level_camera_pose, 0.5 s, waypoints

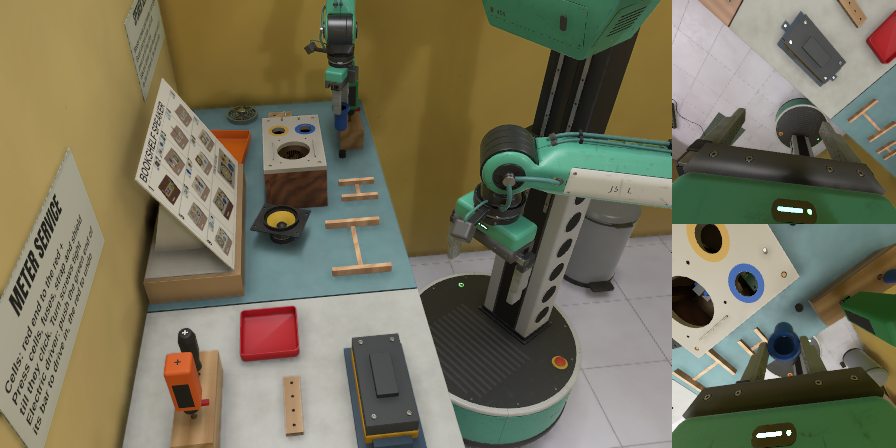R 4 764 1387, 0 100 0, 34 0 94, 46. L 219 630 618, 0 100 0, -60 0 80, 110. Base. Camera 963, -1 65 76, 100 1 0
R501691597500600500534500594046 L555657404500600500440500580110 B500500500

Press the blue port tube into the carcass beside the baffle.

R478682594500600500539500592037 L555657405500600500440500580110
